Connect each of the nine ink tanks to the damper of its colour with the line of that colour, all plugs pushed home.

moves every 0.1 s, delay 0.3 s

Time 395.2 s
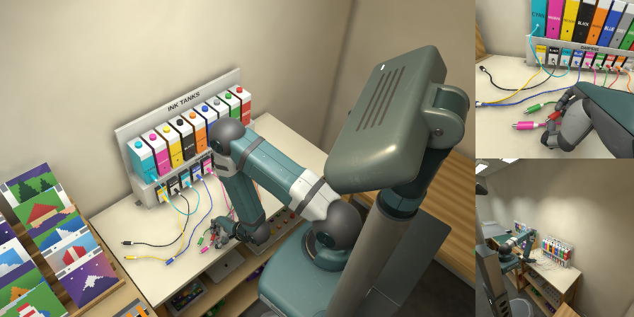C547 R477796430449585486472499596013t517526606i518565605m506544574e492670430

R492500493500497500500i500500499
R491500493500497500500i500499499
R490500493500497500500
R490500493500497500500t500501500
R490500493500497500500
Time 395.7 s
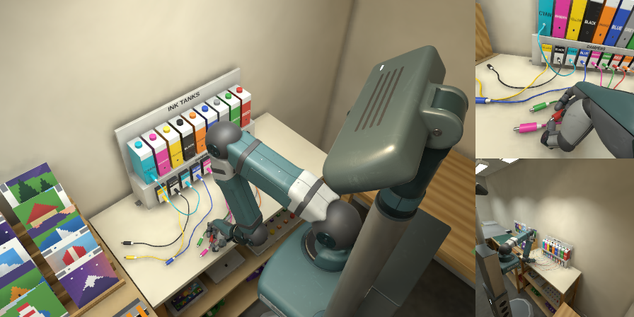C547 R474798428450585483468500595015t517526606i517568609m506544574e490671427

R491500493500497500500
R492500493500497500500m499500501
R492500494500497500500
R494500496t500499500
R496501497500499500500t500499500
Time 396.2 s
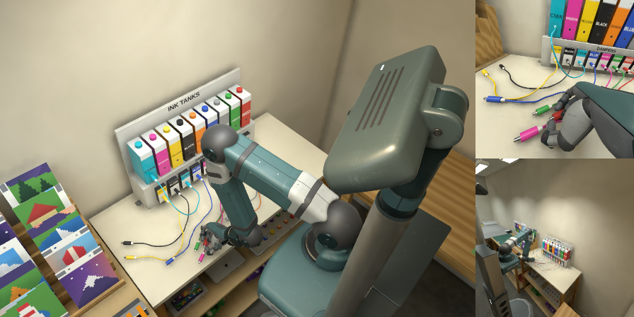C547 R470797424451585480462500593014t517527606i517567608m506544574e487670423

R499504499
R502506500
R502507500499501500500
R501508499
Rm501500502
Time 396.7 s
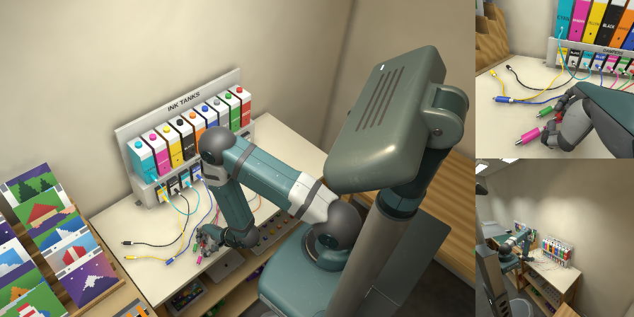C547 R467797422451585479459499591014t517527606i517567608m505543574e486670421

Rm501500503
Rm501500504
Rt499500500
Rm501501505
hold
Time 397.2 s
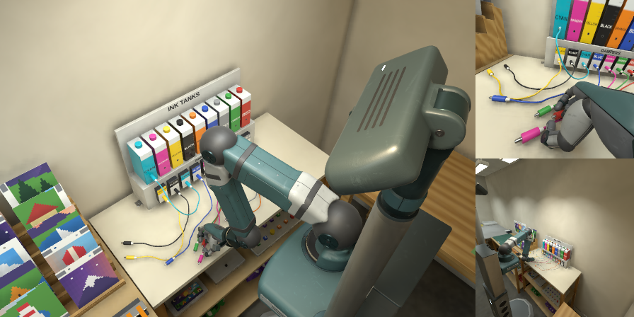C547 R468798423451585480460498592014t518527606i517567608m506543572e487671422

Rm500501505
hold
hold
hold
hold
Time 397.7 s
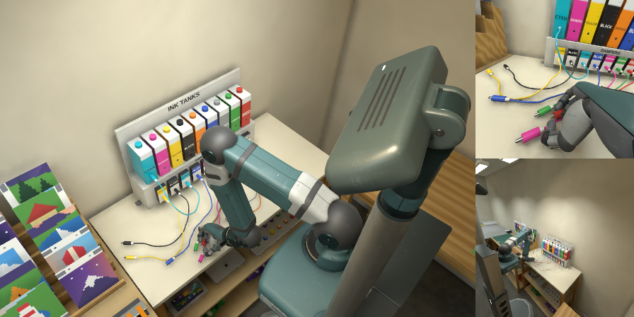C547 R468798424451585480460498592014t517527606i517567608m507543573e487671422

Ri500500499
hold
R496503496
R497499496499499499500m499501505
R497495495500498498500t500500501
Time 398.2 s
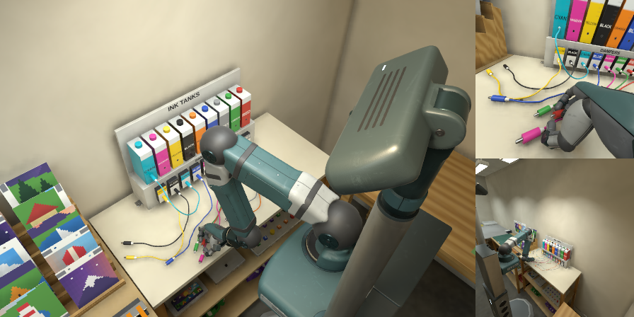C547 R468798424451585480460498592014t517527606i517567608m507543574e487671422

R498491495501496497500
R499490495503494496500t501500500m500500499
R500491495504492495500m500500498
R500493496505491493500t500500499
R500495496505491493500m500500498
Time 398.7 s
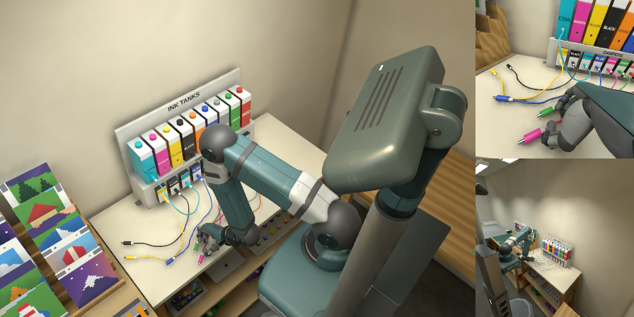C547 R468796422454587479457499590014t517527607i517567607m506544578e487667420

R500495495505491493500m500500498
R500496495505490493500
R500497495505490493500
R500497495505490493500
R501498495505490493500
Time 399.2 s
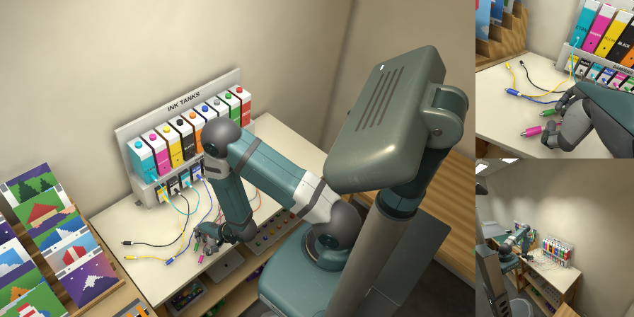C547 R468792420468593481443497582014t517527606i517567607m506544575e489659417

R500498495505490494500
R500499496504490495500
R500501497504491495500
R500502497503494496500
R500502498501496498500
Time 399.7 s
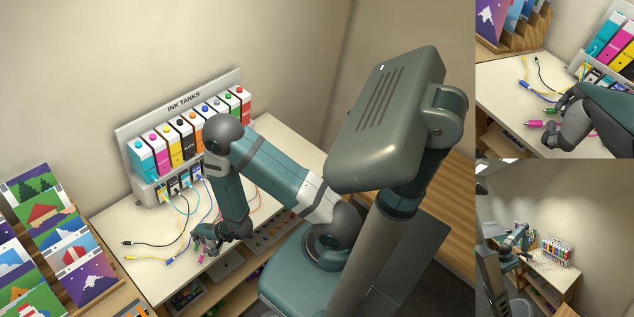C547 R469791418484598486428498569014t517527606i517567607m506544574e490653414

R500502499501498499500
R500503499
hold
hold
hold
